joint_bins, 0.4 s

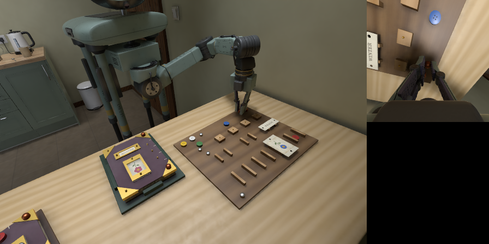R joints -84 105 73 108 -110 -101 49, 622 200 899, 0 0 -100, -98 -21 0, 13. Torso joints 543. Base. Camera 1003 -375 1324, -66 48 -58, 64 76 -10

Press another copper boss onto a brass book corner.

154 147 117 134 105 129 90 0 127 128 128 128
